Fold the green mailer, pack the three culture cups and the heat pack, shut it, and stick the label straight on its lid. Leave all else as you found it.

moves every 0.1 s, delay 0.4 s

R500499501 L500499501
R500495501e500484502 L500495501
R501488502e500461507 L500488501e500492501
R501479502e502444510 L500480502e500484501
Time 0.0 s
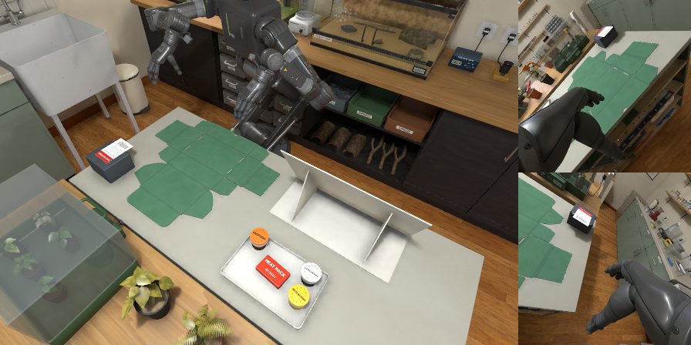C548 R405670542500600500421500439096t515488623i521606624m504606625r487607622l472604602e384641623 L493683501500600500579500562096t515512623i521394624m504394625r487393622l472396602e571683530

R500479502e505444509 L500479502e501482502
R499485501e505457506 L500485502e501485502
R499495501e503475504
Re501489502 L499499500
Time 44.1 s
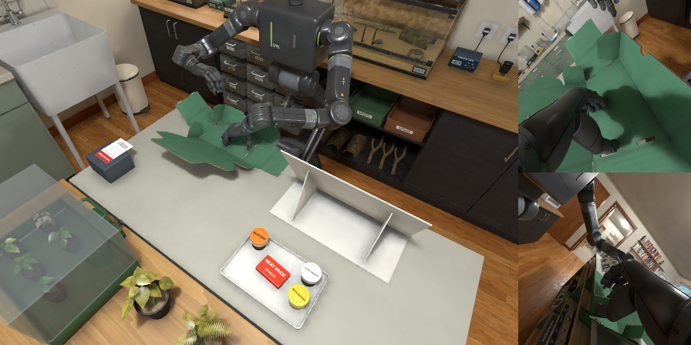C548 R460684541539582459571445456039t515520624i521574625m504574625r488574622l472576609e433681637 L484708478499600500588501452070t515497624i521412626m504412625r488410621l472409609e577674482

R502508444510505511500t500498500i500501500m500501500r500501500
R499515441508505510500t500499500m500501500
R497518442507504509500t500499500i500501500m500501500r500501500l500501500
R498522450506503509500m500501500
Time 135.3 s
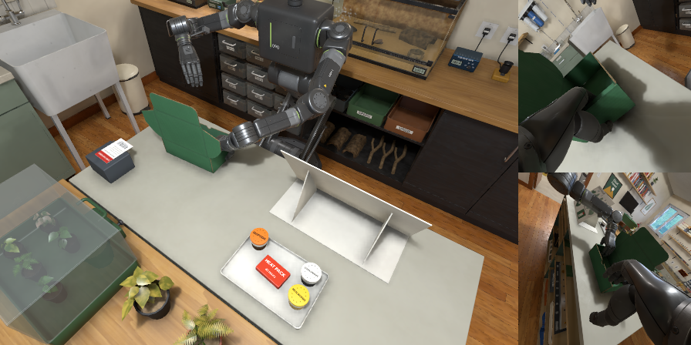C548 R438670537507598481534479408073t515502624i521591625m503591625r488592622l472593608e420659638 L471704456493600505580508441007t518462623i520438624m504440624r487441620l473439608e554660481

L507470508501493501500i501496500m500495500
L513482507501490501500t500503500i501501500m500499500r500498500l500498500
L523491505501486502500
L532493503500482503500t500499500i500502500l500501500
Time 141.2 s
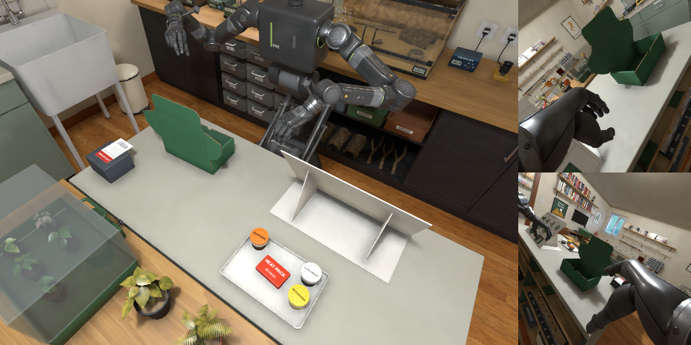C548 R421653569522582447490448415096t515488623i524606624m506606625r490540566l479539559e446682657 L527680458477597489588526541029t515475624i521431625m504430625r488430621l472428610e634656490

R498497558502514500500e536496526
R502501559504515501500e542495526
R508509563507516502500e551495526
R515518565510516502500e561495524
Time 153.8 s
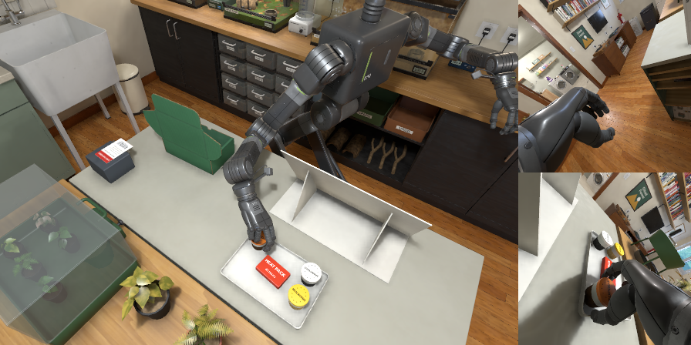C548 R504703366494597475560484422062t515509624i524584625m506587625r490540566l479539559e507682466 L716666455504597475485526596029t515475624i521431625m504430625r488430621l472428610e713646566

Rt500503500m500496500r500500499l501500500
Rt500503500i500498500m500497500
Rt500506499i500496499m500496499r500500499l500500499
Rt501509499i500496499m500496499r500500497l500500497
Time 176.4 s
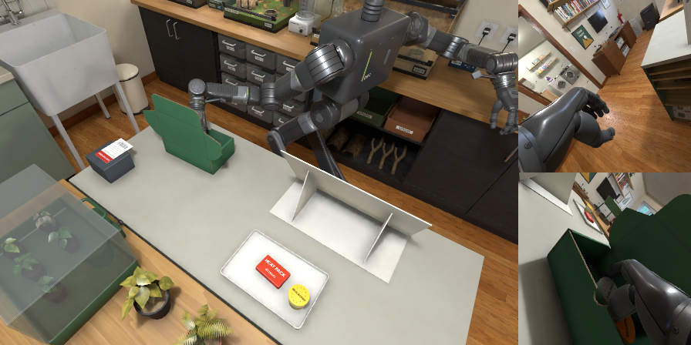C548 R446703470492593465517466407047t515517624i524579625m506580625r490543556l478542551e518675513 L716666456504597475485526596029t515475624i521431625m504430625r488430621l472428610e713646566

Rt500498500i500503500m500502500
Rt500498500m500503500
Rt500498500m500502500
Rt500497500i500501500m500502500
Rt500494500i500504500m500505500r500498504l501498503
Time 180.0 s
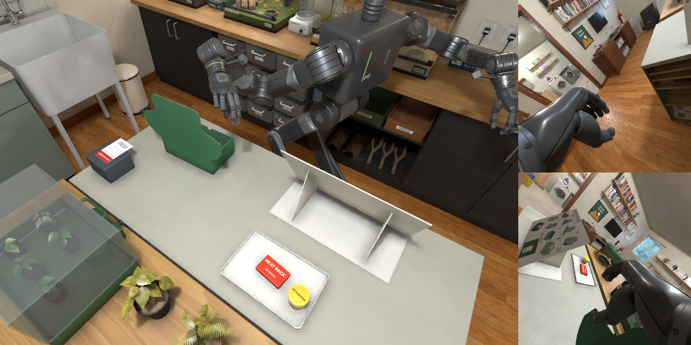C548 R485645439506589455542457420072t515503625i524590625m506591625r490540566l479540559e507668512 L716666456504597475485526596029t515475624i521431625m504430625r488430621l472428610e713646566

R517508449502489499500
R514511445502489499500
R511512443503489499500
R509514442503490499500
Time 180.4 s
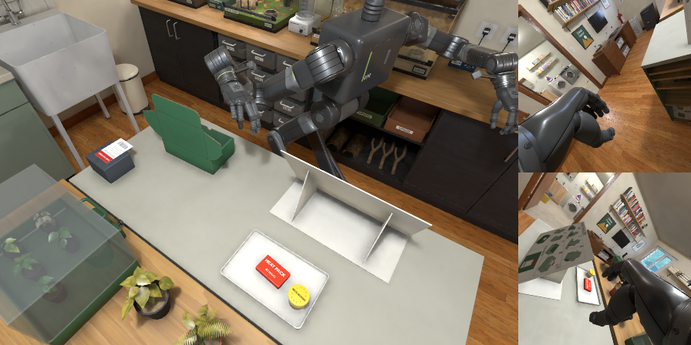C548 R497645423513589456552457427073t515503625i524591625m506591625r490540566l479540559e502670502 L716666456504597475485526596029t515475624i521431625m504430625r488430621l472428610e713646566

R508515442503491499500
R508516442503493500500
R510517442503494500500
R512517443503496500500
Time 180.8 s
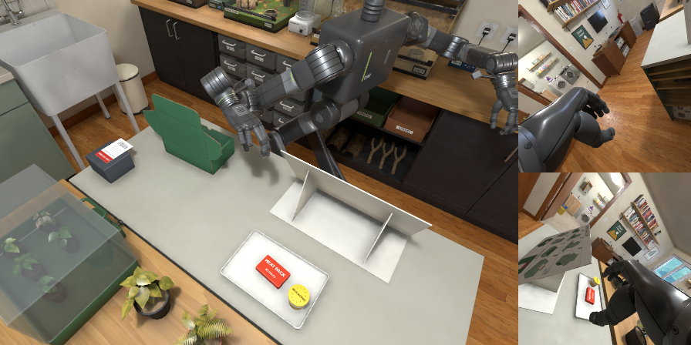C548 R502650402521590463562458434073t515503625i524591625m506591625r490540566l479540559e493668486 L716666455504597475485526596029t515475624i521431625m504430625r488430621l472428610e713646566

R515518445503498499500
R517519447503500500500
R518520449503501500500
R520521450502503500500
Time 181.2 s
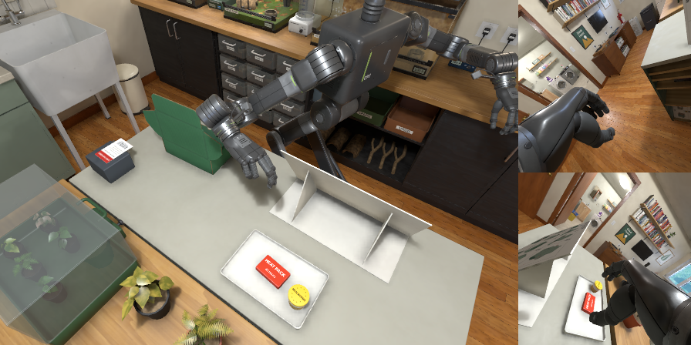C548 R505656380525592469568461438073t515503625i524591625m506591625r490540566l479540559e488664469 L716666455504597475485526596029t515475624i521431625m504430625r488430621l472428610e713646566

R521522450502504499500
R521524451502505499500
R522526451503506499500e506493469
R522528453503508500500e507492470
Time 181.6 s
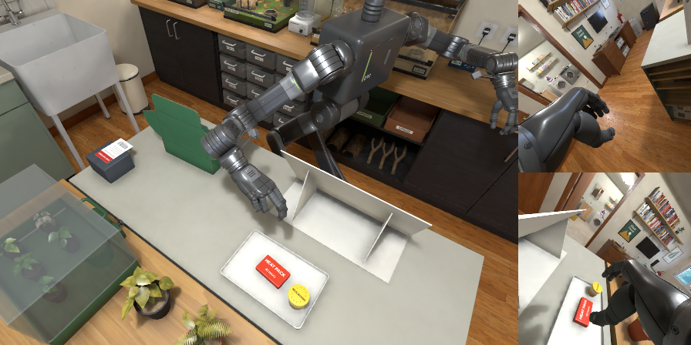C548 R512664360525593473567463436073t515503625i524591625m506591625r490540566l479540559e488662455 L716666455505597475485526596029t515475624i521431625m504430625r488430621l472428610e713646566

R523529454503510500500e509493470
R524530454502511500500
R525531455502512500500
R520525464502510500500
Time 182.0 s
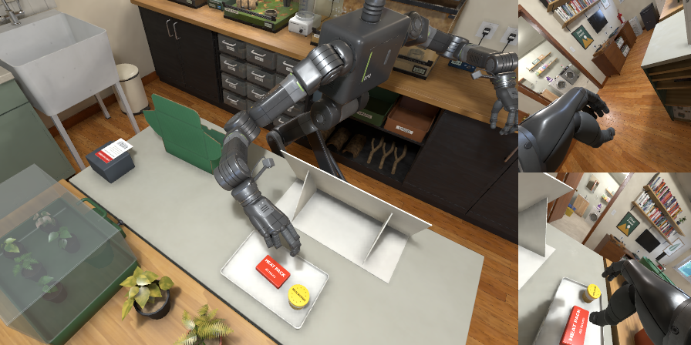C548 R521674341524594476562466429073t515503625i524591625m506591625r490540566l479540559e491659442 L716666455505597475485526596029t515475624i521431625m504430625r488430621l472428610e713646566

R511513481501506500500
hold
hold
hold
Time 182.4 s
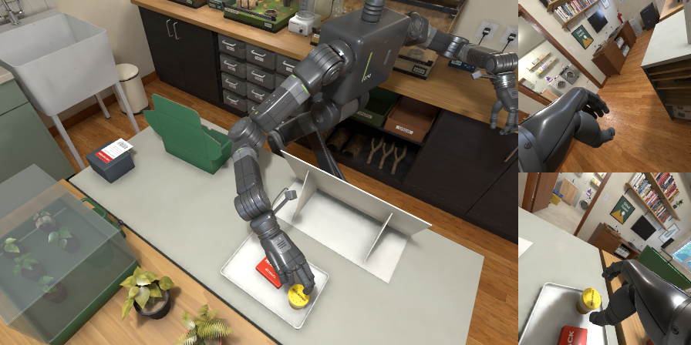C548 R529686325521595476552469420073t515503625i524591625m506591625r490540566l479540559e496657430 L716666455505597475485526596029t515475624i521431625m504430625r488430621l472428610e713646566

hold
hold
R502500501
L501500500
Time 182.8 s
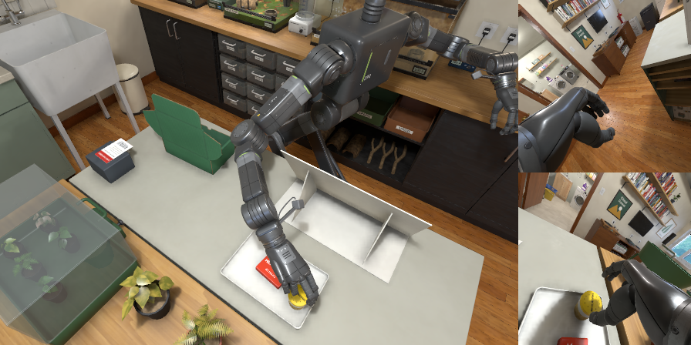C548 R530687323521595476550469419073t515503625i524591625m506591625r490540566l479540559e496657429 L716666455504597475485526596029t515475624i521431625m504430625r488430621l472428610e713646566

hold
hold
R501509499
R502519498
R502527498
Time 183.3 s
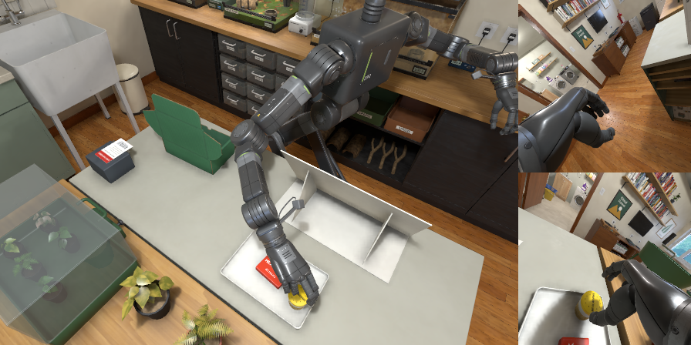C548 R530687323521595476550469419073t515503625i524591625m506591625r490540566l479540559e496657429 L716666455504597475485526596029t515475624i521431625m504430625r488430621l472428610e713646566

R501526498
R501526499
R501523500
R501515501
hold
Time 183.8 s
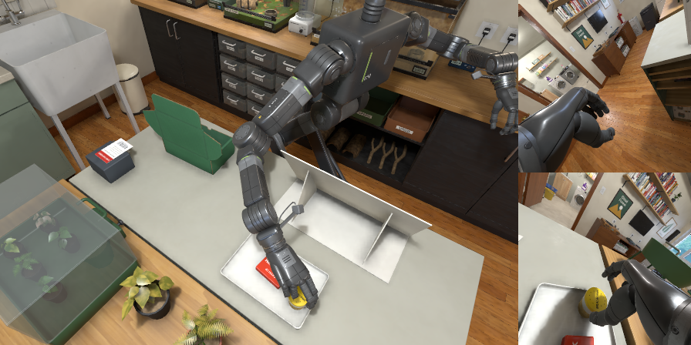C548 R530695323521595476550469419073t515503625i524591625m506591625r490540566l479540559e499661429 L716666455504597475485526596029t515475624i521431625m504430625r488430621l472428610e713646566

hold
Rt500502500i500497500m500497500
Rt500504500i500495500m500495500
Rt500504500m500495500
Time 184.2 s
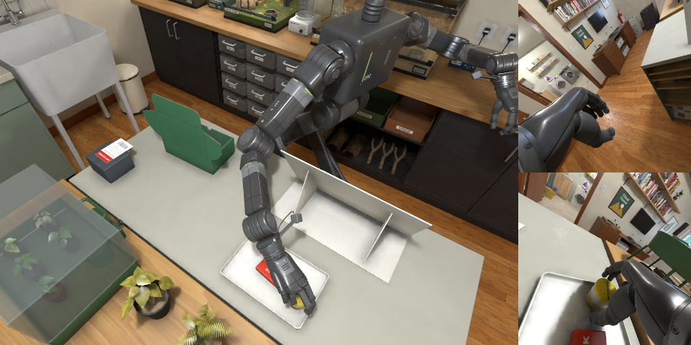C548 R530703323521595476550469419073t515503625i524591625m506591625r490540566l479540559e502663429 L716666455504597475485526596029t515475624i521431625m504430625r488430621l472428610e713646566

Rt499500500i500499500m500499500
Rt500505500i499497500m500498500r500500499
Rt500501500i500499500r500501500
Rt500502500i500498500
Ri500501500
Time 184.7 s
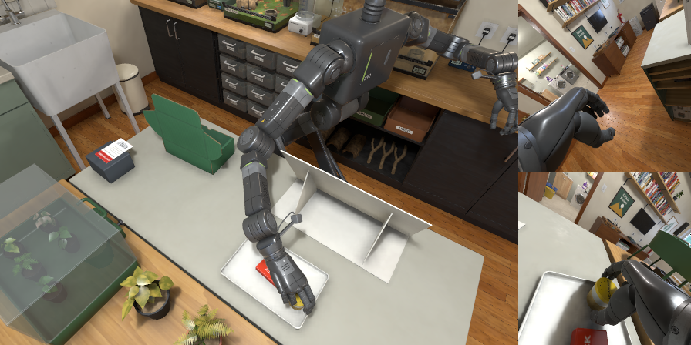C548 R530703323521595476550469419064t515507625i524586625m506586625r490540566l479540559e501663429 L716666455504597475485526596029t515475624i521431625m504430625r488430621l472428610e713646566

Rt500502500i500497500m500497500
Rt500504500i500496500m500496500
Rt500501500i500499500m500499500
Rt500506500i500497500m500497500r500500499l500500499
Rt500503500i500496500m500496500r500499500l500499500
Rt500504500m500495500
Rt500501500i500499500m500499500
Rt500506499i500498500m500498499r500501498l500500499
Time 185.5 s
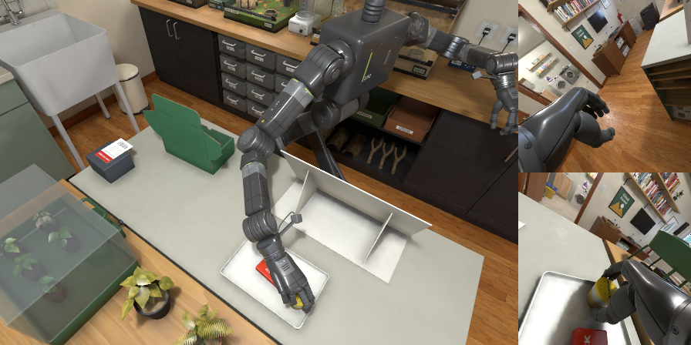C548 R530703323521595476550469419057t515510625i524583625m506583625r490541566l479540559e501663429 L716666455504597475485526596029t515475624i521431625m504430625r488430621l472428610e713646566

Rt500510499i499497500m500497499r500500497l501500497
hold
Rt501510499i499494499m500494499r500500497l501501497
Rr500500497
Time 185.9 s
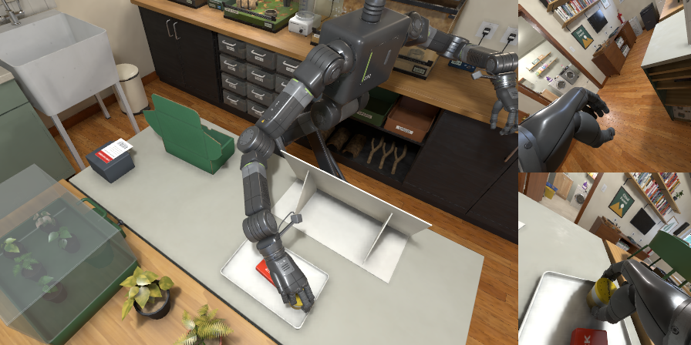C548 R530703323521595476550469419052t515513625i524580625m506580626r490540566l479539559e501663429 L716666455504597475485526596029t515475624i521431625m504430625r488430621l472428610e713646566

Rl500500498
Rt500510499i500496500r500500497l500500498
Rl500500498
hold
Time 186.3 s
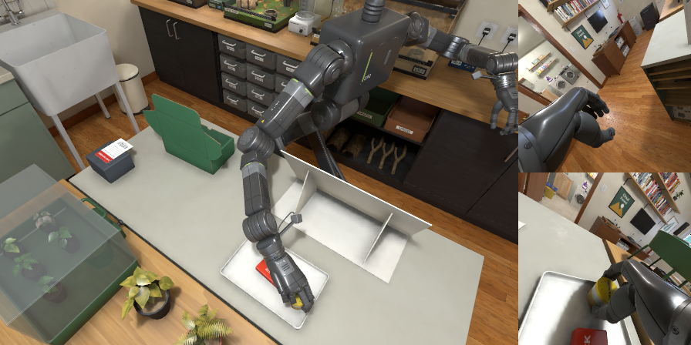C548 R530703323521595476550469419048t515515624i523578625m506579625r490540562l479539556e501663429 L716666455504597475485526596029t515475624i521431625m504430625r488430621l472428610e713646566

Rr499501498l500501498
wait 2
Rr500501498l500501499
R500499500
hold
R500498500r500502499
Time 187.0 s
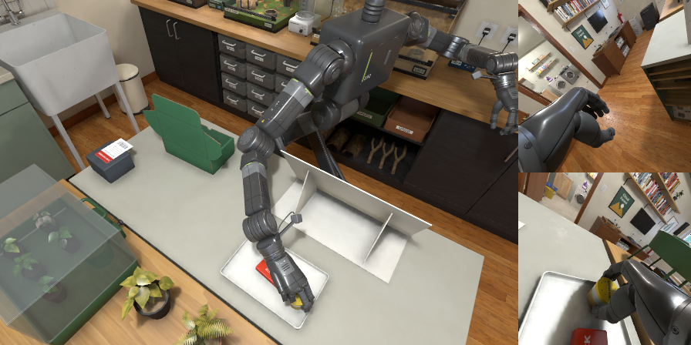C548 R530703323521595476550469419048t515515624i524577625m506578625r490541557l478541551e501663429 L716666455504597475485526596029t515475624i521431625m504430625r488430621l472428610e713646566

hold
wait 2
R501476500
R501454501
R499443502
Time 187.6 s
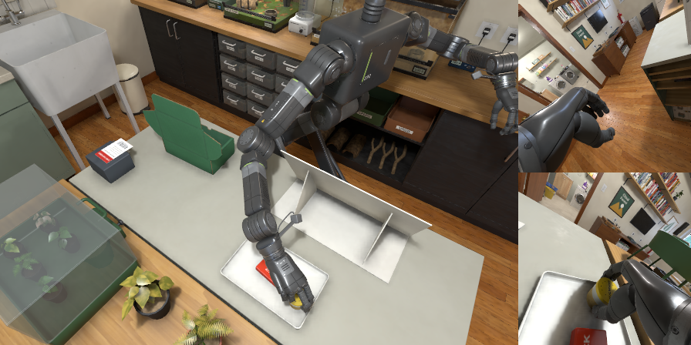C548 R530702323521595476550469419048t515515624i524577625m506578625r490543556l478541551e501663429 L716666455504597475485526596029t515475624i521431625m504430625r488430621l472428610e713646566

R497452508500499500500
R492459517499497500500
R487464527498494500500
R482468538497492500500
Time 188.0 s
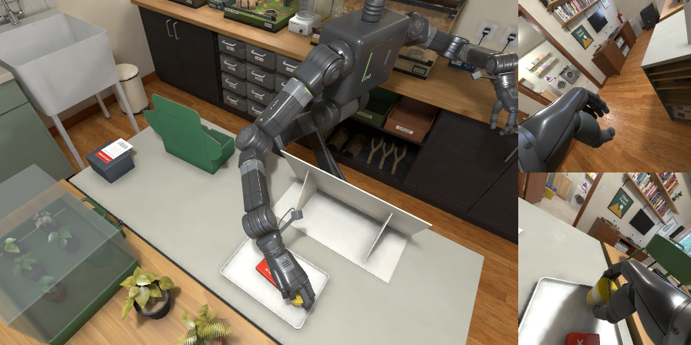C548 R530692323521595476550469419048t515515624i524577625m506578625r490543556l478541551e497658429 L716666455504597475485526596029t515475624i521431625m504430625r488430621l472428610e713646566

R478471546497491500500
R476475550497491501500e488508536
R476477552497491501500
R476479553497492501500
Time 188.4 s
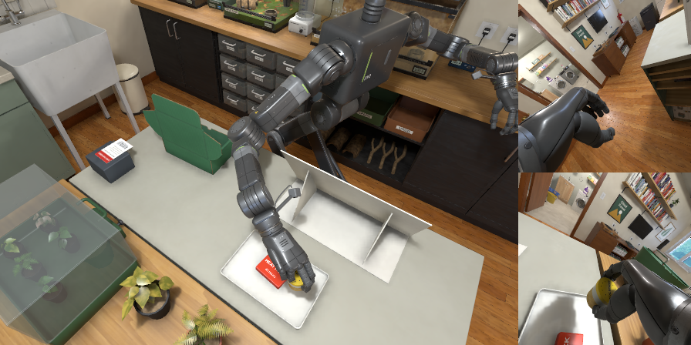C548 R527678328521594475553467422048t515515624i524577625m506578625r490543556l478541551e493656433 L716666455504597475485526596029t515475624i521431625m504430625r488430621l472428610e713646566

R476481554497493501500
R477482554497494501500
R478482555497495500500
R481481555497498500500
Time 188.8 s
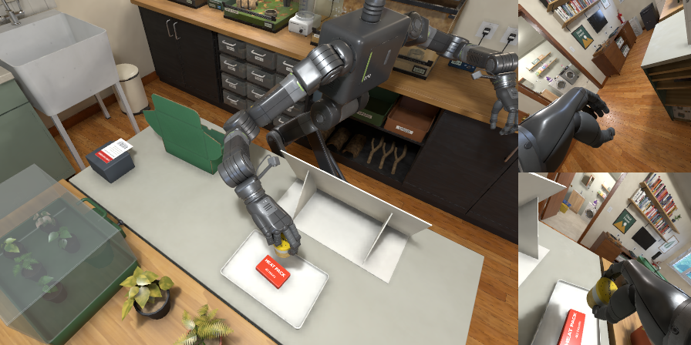C548 R517666349524593473563464431048t515515624i524577625m506578625r490543556l478541551e489660450 L716666455504597475485526596029t515475624i521431625m504430625r488430621l472428610e713646566

R483482556497500501500e501506541
R487482557497503501500
R489482557497504501500
R491482558497506501500
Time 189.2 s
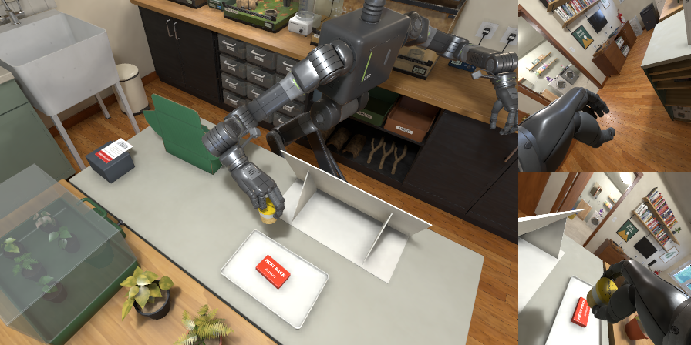C548 R508659370525592470567461437048t515515624i524577625m506578625r490543556l478541551e489665464 L716666455504597475485526596029t515475624i521431625m504430625r488430621l472428610e713646566

R492483558497507501500
R492485559497509500500
R491486558498510500500
R488488557498511500500
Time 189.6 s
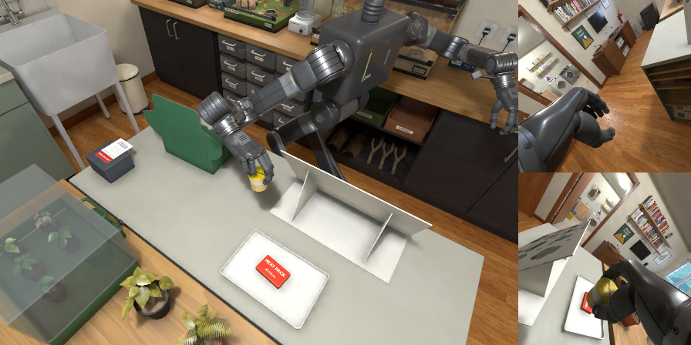C548 R503652392521591464565459436048t515515624i524577625m506578625r490543556l478541551e491667480 L716666455504597475485526596029t515475624i521431625m504430625r488430621l472428610e713646566

R485490555498511500500
R481493549498511499500
R477497544499511499500
R473503538500511498500
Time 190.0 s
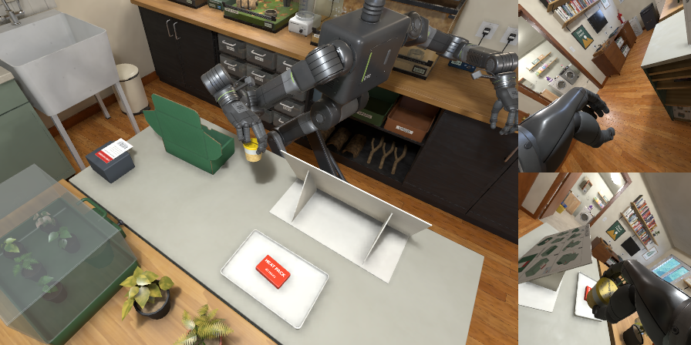C548 R499646415515590458557458430048t515515624i524577625m506578625r490543556l478541551e499670497 L716666455504597475485526596029t515475624i521431625m504430625r488430621l472428610e713646566

R471510535502511498500
R470518533503511497500
R469526532505512497500
R468533531506512496500e518507508
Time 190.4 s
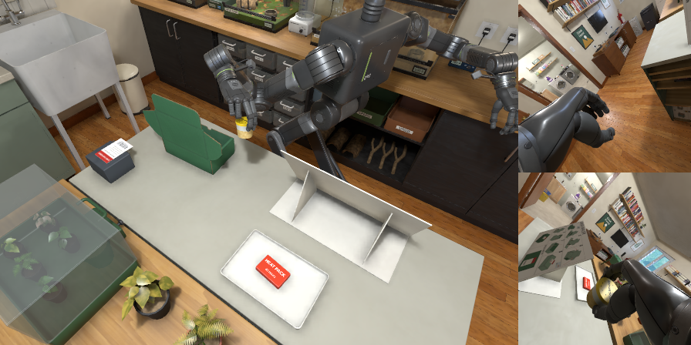C548 R491644434509588454546455423048t515515624i524577625m506578625r490543556l478541551e507670509 L716666456504597475485526596029t515475624i521431625m504430625r488430621l472428610e713646566

R467539529507512495500e514511499
R468542526507512495500e511512493
R468544523507512495500e508509495
R468545521508511495500e504507495
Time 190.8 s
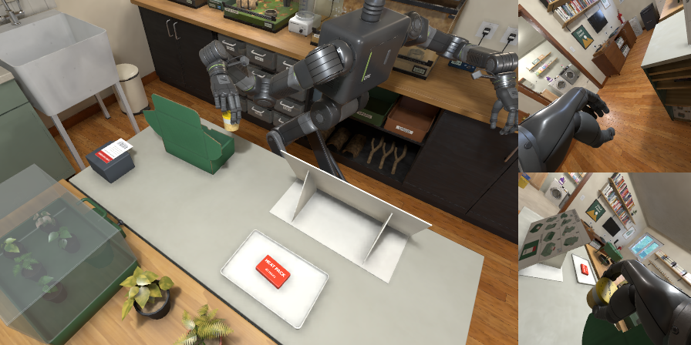C548 R479652447505590457532457415048t515515624i524577625m506578625r490543556l478541551e514671515 L716666456504597475485526596029t515475624i521431625m504430625r488430621l472428610e713646566

R470544519508511495500e502504496
R480529512506507497500
hold
hold
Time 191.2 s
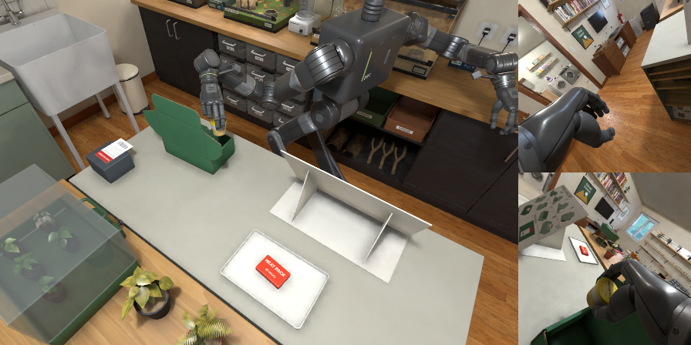C548 R466668458506593463515463408048t515515624i524577625m506578625r490543556l478541551e518675513 L716666455504597475485526596029t515475624i521431625m504430625r488430621l472428610e713646566

hold
hold
hold
hold
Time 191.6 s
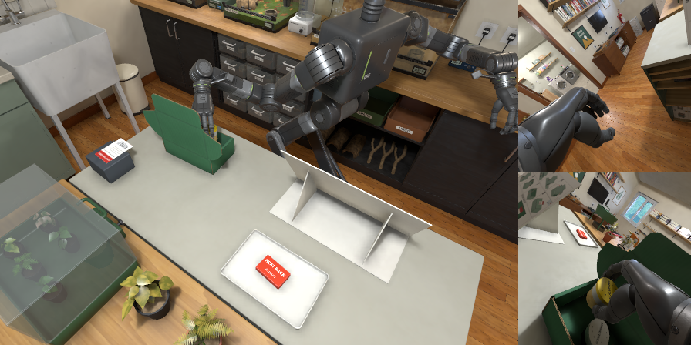C548 R459679463507595469506468405048t515515624i524577625m506578625r490543556l478541551e518675512 L716666456504597475485526596029t515475624i521431625m504430625r488430621l472428610e713646566

R499499498
hold
hold
hold
R501519498
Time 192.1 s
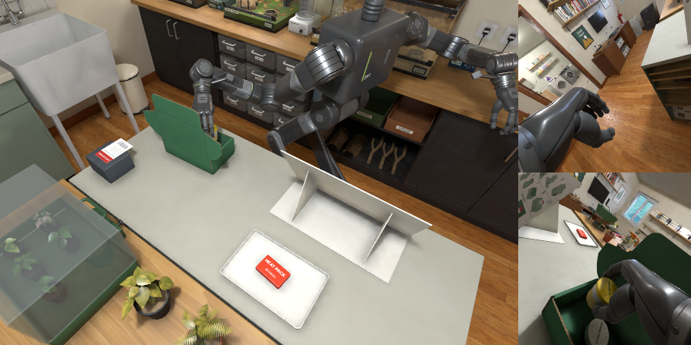C548 R459678463507595469506469405048t515515624i524577625m506578625r490543556l478541551e518675512 L716666456504597475485526596029t515475624i521431625m504430625r488430621l472428610e713646566

R501538498e512516487
R501548499e515521481
R500542499e512517483
R500531499
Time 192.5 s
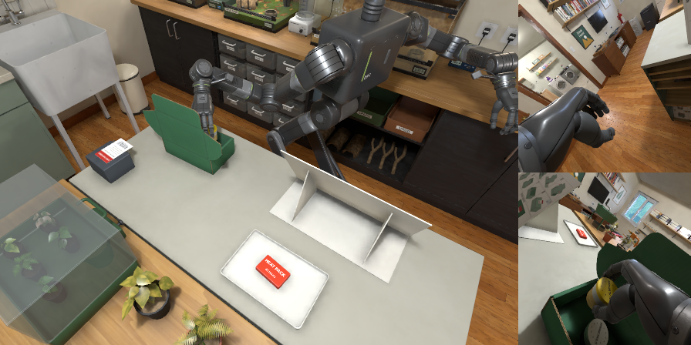C548 R459678463507595469506469405048t515515624i524577625m506578625r490543556l478541551e517675512 L716666456504597475485526596029t515475624i521431625m504430625r488430621l472428610e713646566

R500523499
R500515500
R501512500
R501508499e502503496
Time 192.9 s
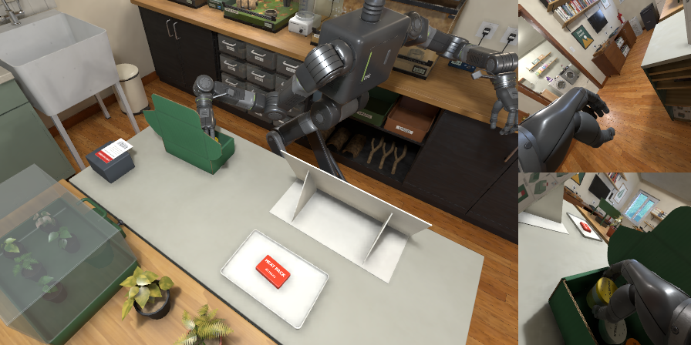C548 R459697462507595469506468405048t515515624i524577625m506578625r490543556l478541551e523682506 L716666455504597475485526596029t515475624i521431625m504430625r488430621l472428610e713646566

Re501504493
R500501499
R500500499t501508499i500497500m500497500
Rt500503500i500499500m500499500
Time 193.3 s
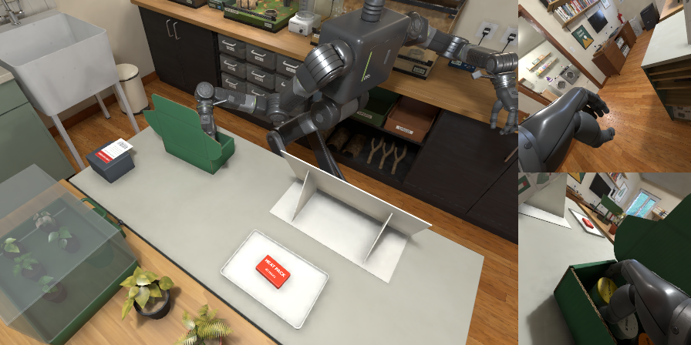C548 R459702463507595469506468405048t515515624i524577625m506578625r490543556l478541551e524683505 L716666456504597475485526596029t515475624i521431625m504430625r488430621l472428610e713646566

Rt500499500i500501500m500501500
Rt500498500i500501500m500501500
Rt500498500i500502500m500502500
Rt500498500i500503500m500503500
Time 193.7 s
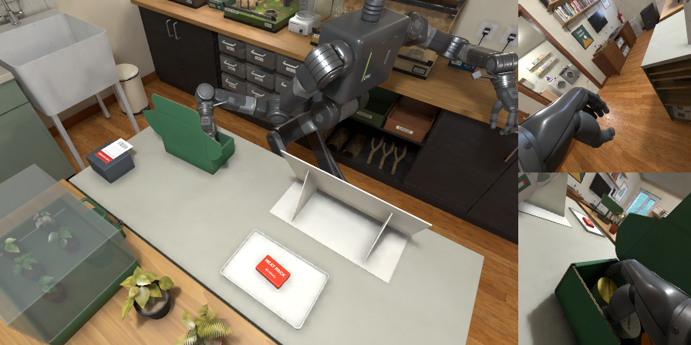C548 R459703462507595469506469405048t515515624i524578625m506579625r490543556l478541551e524684504 L716666456504597475485526596029t515475624i521431625m504430625r488430621l472428610e713646566

Rt500498500
Rm500501500
Rt500497500i500502500m500501500
Rt500495500i500505500m500504500r500498504l500500503
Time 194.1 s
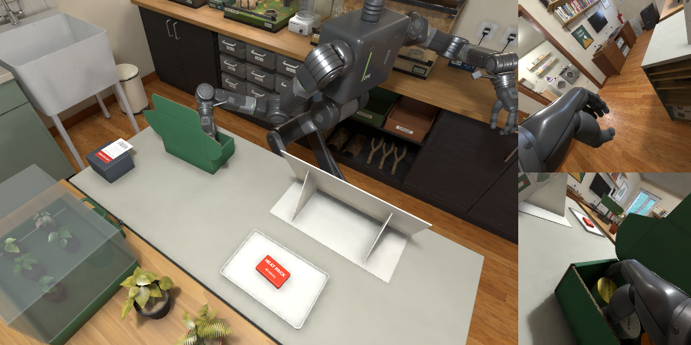C548 R459703462507595469506469405052t515513625i524579625m506580625r490543556l478541551e524684504 L716666456504597475485526596029t515475624i521431625m504430625r488430621l472428610e713646566

Ri500505500r500499504l500499503
Rr500498507l501498506
Rr500500504l500499503
Rm500501500r500500504l500500503
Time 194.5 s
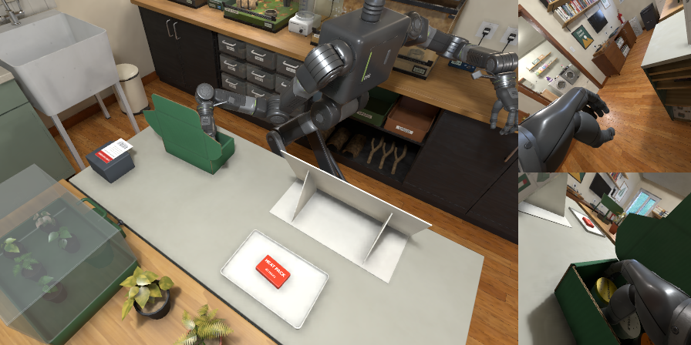C548 R459703462507595469506469405059t515509625i524583625m506583625r490543557l478541552e524684504 L716666456504597475485526596029t515475624i521431625m504430625r488430621l472428610e713646566

Rr500500502l500500502
Rr500500502
hold
Rr500499501l500500501
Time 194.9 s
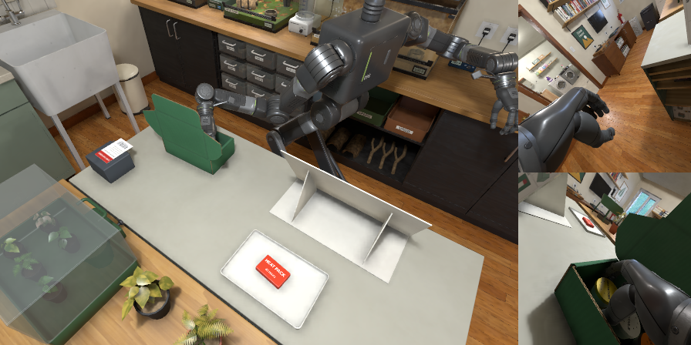C548 R459703462507595469506468405065t515507625i524586625m506587625r490541564l478540557e524684504 L716666456504597475485526596029t515475624i521431625m504430625r488430621l472428610e713646566

R500487499r500499501
R500465499e492489512
R500446500r500500501e486482519
R500442500l501499501e484478523
R503453498500499500500t500499500i500502500m500502500e486482517
R506471495500497502500
R516488488502490505500t500497500i500504500m500504500
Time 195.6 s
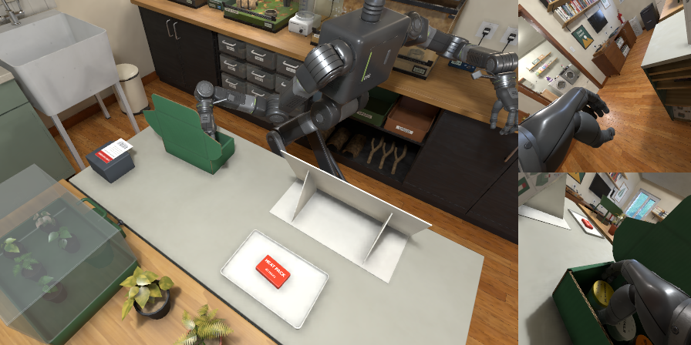C548 R459694462507595469506469405065t515506625i524586625m506587625r490540566l478540559e522681507 L716666455504597475485526596029t515475624i521431625m504430625r488430621l472428610e713646566

R529497479503482510500t500497500
R541500472505475513500t500495500i500504500m500504500
R547502469505473514500e505508493
R548502468505473513500t500495500i500504500m500504500e503508490
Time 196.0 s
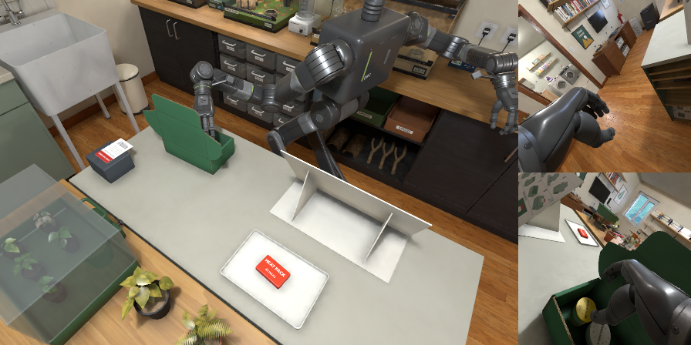C548 R461679462506595470509469405067t515506625i524588625m506588625r490540566l479539560e518676512 L716666456504597475485526595029t515475624i521431625m504430625r488430621l472428610e713646566

R550503465505473512500t500497500e501507490
R546503464504476509500t500496500i500505500m500505500e495497500
R540504461503480505500t500497500e486487508
R531506457502484502500t500495500i500505500m500505500e477485502
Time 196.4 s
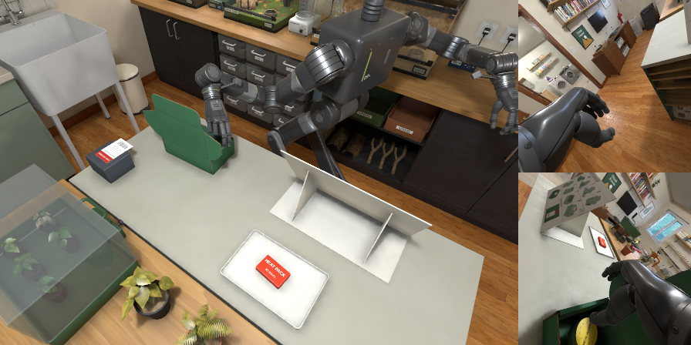C548 R476679452498597477543480412076t515501625i524592626m506593625r490540566l479539560e520679509 L716666455504597475485526596029t515475624i521431625m504430625r488430621l472428610e713646566

R523508450502486501500
R516509443501487500500t500496500i500504500m500504500e467494469
R511509439501489500500m500503500e464491463
R509509439502491500500t500496499i499503499m500504500
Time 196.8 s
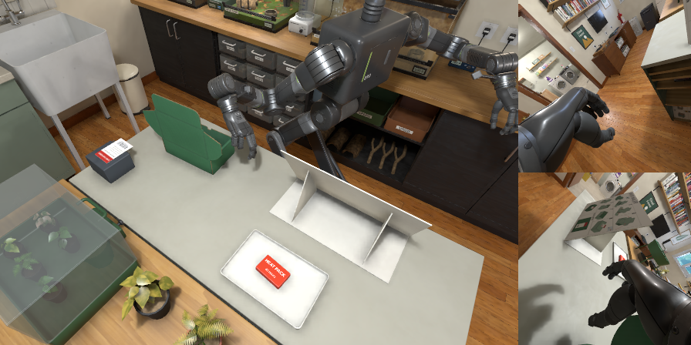C548 R491680439493598480568490427086t515497625i524597626m506597625r490540566l479539560e518677510 L716666455504597475485526596029t515475624i521431625m504430625r488430621l472428610e713646566

R508509438502493500500m500503500
R509507438501495500500t500496499i500503499m500504500
R511506439501498501500
R513505440501500501500
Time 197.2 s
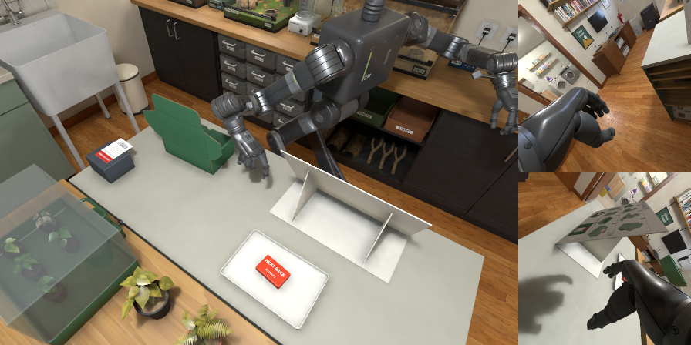C548 R499684416496598482581493442096t515492624i524603625m506602625r490540566l479539560e502673496 L716666455504597475485526596029t515475624i521431625m504430625r488430621l472428610e713646566

R514505440502502501500
R515505440502503501500
R515504440501504501500
R515504441501506501500
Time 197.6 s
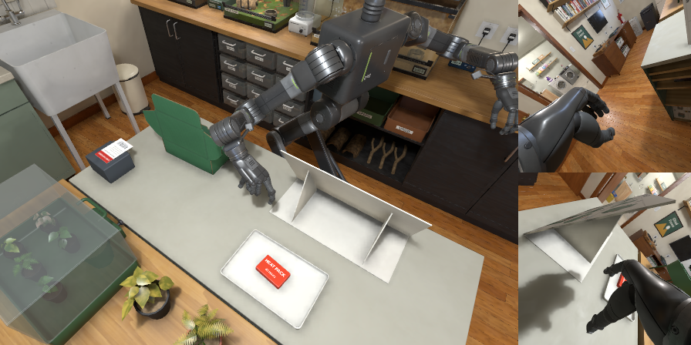C548 R503687393496599485584495446096t515488623i524605625m506606625r490540566l479539560e495672475 L716666455504597475485526596029t515475624i521431625m504430625r488430621l472428610e713646566

R514503441501508501500
R514503441501510501500
R514502440501511501500
R511502452501510501500
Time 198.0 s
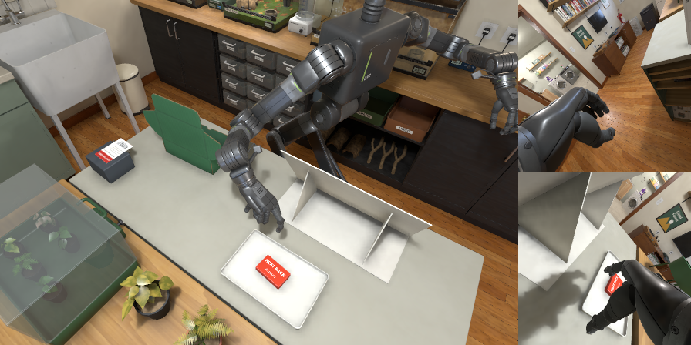C548 R508689370495599488583497444096t515488623i524606624m506606625r490540566l479539560e493668455 L716666455504597475485526596029t515475624i521431625m504430625r488430621l472428610e713646566

R506500473
R502500492
hold
hold
